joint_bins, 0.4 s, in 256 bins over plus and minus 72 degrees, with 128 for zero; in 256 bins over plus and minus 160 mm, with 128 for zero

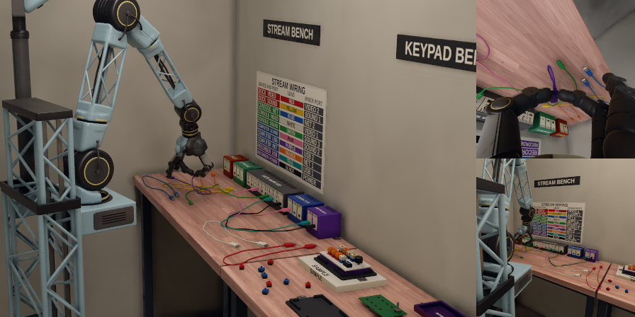R joints -5 10 6 134 27 22 -133, 558 140 125, 24 23 -94, -50 86 8, 8, tips 0 -18 159, 30 95 176, 0 14 161, -30 95 176. Torso joints 470. Base. Camera -899 -2158 818, 57 79 -23, 81 -58 1

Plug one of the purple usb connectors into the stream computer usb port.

147 126 126 133 137 129 106 0 128 127 128 128 128 128 128 130 129 128 127 128 128 128 128 128
